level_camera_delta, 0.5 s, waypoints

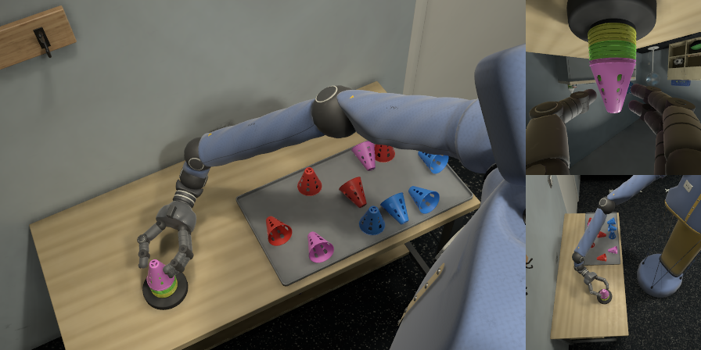R -390 1448 797, -34 20 -92, 93 -10 -36, 56, tips 0 -40 177, 15 38 178, -15 38 178. Base. Camera 1570, -6 80 59, 100 8 0

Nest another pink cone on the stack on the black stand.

R544454527515521493501t500500500i500500500m500500500 B500500500
